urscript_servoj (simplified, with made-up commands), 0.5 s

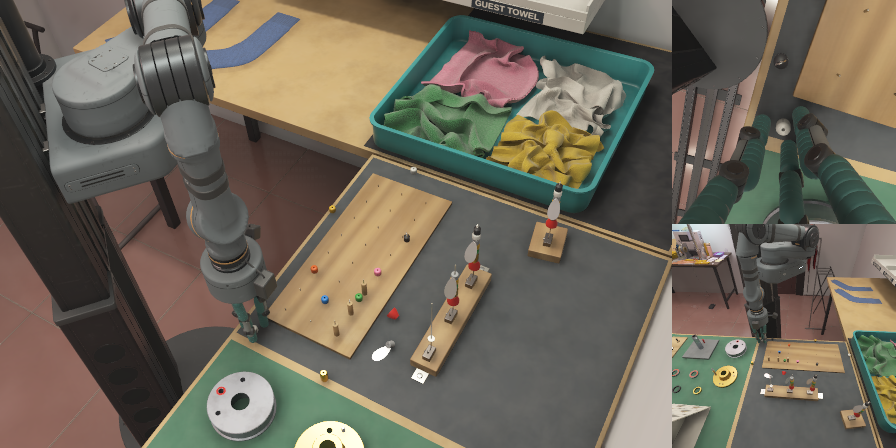R joints -32 125 70 110 -117 0 103, 177 -234 820, 1 0 -100, 98 19 1, 26. Torso joints 904. Base. Camera 185 -996 1908, 14 64 -75, 95 -31 -9
servoj([-0.5646, 2.1893, 1.2144, 1.9227, -2.0504, -0.0083, 1.8052])
rq_move(204)
set_torso([0.904])
set_base([0.000, 0.000, 0.0000])

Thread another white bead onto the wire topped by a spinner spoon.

servoj([-0.5790, 2.1995, 1.2367, 1.8997, -2.0442, -0.0083, 1.8026])
rq_move(242)
